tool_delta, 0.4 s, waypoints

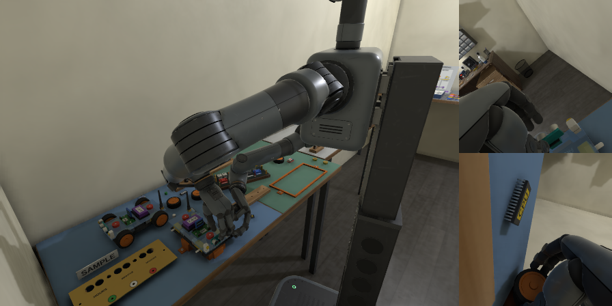R -22 594 669, -62 43 -65, 72 0 -69, 53, tips 17 12 124, 27 81 125, 6 82 125, -14 42 56. L -53 531 587, 3 100 -3, -71 4 70, 24, tips 17 -26 124, 25 -67 124, 6 -67 124, -13 -40 66. Base. Camera 632, -1 42 91, 100 4 0

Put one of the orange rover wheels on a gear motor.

R498499504500500500484t503535492i499481497m500483495r500500500 L500501500499500500501t500500499i500500500m500501500r500500500 B500500500
